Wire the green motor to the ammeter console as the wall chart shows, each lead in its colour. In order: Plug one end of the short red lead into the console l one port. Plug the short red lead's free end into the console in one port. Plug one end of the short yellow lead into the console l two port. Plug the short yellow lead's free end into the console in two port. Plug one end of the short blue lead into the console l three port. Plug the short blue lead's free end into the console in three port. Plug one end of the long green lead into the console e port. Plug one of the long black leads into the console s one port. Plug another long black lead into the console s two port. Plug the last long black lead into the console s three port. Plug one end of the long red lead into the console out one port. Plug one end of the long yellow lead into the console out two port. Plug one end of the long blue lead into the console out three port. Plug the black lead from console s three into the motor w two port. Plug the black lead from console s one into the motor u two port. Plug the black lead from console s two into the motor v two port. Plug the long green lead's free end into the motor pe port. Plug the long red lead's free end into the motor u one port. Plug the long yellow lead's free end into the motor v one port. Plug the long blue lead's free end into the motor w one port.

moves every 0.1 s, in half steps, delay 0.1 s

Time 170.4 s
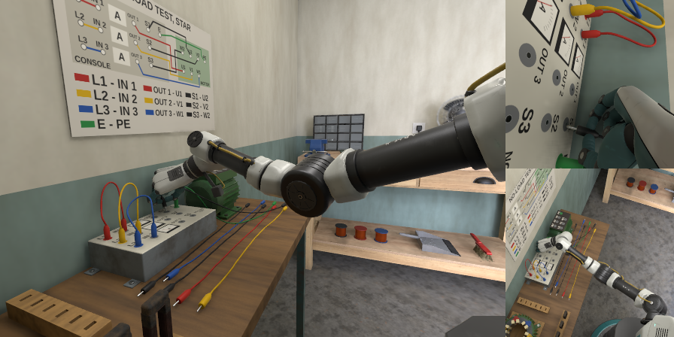C510 R432555430453570554421493439000t517535606i520556608m507545562r490544555l478542551e529527364

R508502494t503515491i501486490
R508498492t503517490i501484489
R508498492504500501500t503515492i502486491
R509498490516502510500t503517490i502484489
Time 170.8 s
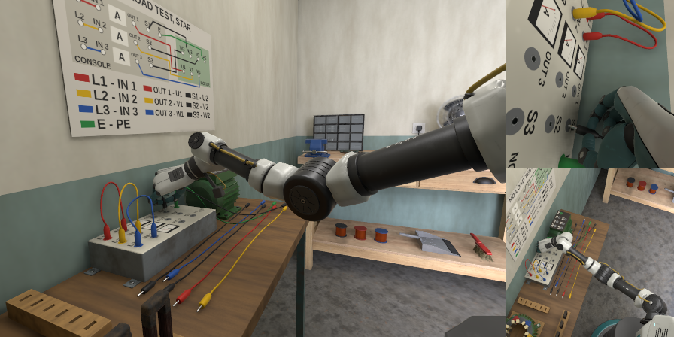C510 R433555429453570554421494439000t518536606i519556608m507545563r490543556l478542551e530529365

R510498486532502522500t504519489i504483488
R510500484538502530500t503519488i504482487
R508502485538502530500
R505502489524502520500
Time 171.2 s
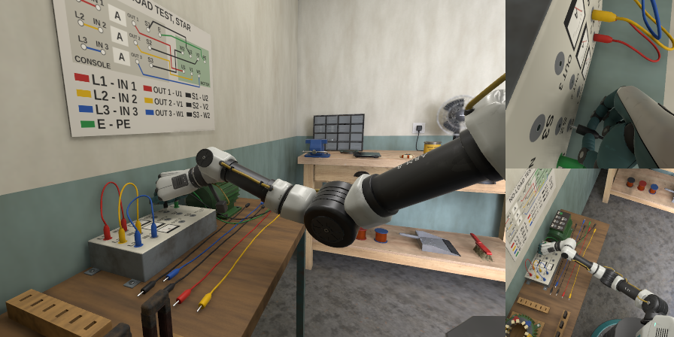C510 R434554428445550567421494439000t518536606i519556608m507545563r490543556l478542551e539541363

R502502492
hold
hold
hold
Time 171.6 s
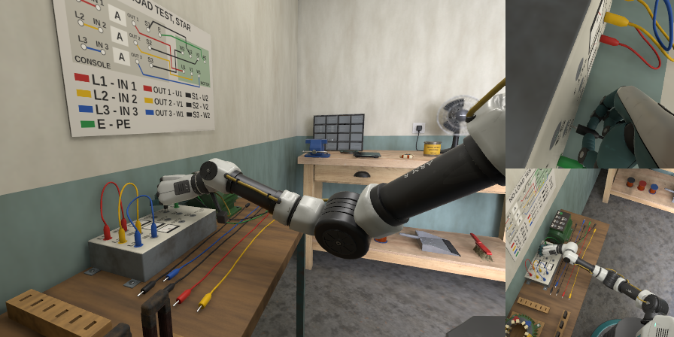C510 R435554427443541571421494439000t518536606i519556608m507545563r490543556l478542551e543546362

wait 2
R501504496t505525483i506477481
R501510496t505526482i506476479
R501516494
R501516494500500500500t504520487i505480485
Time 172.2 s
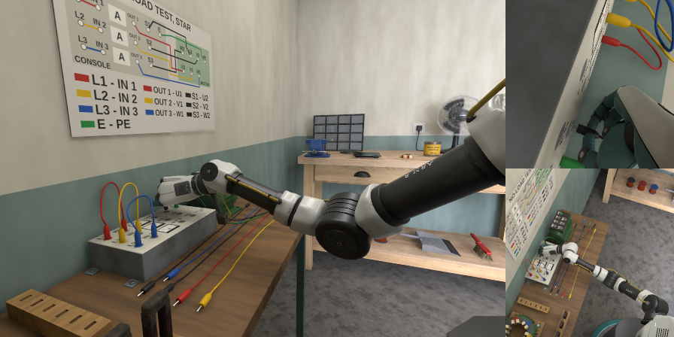C510 R435555427442541571421494439000t518536606i518556608m507545563r490543556l478542551e544546362

R501514494t501507497i501492496
R501508496t500499500i500501500
R503500497t501497500i500503500
R502492499t501495501i499504500
